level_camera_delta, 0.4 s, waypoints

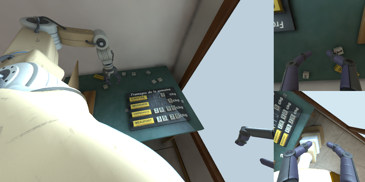R 317 296 20, 0 100 0, 64 0 -77, 40, tips 0 -29 146, 0 28 147. L -173 502 463, 1 100 0, -99 1 -13, 40, tips 0 28 146, 0 -28 147. Base. Head 40 52. Camera 1430, 0 79 61, 100 0 0

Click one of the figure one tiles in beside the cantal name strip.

R500500500500500500499t500500500i500500500 L421523517500460501499t500499500i500500500 B500500500
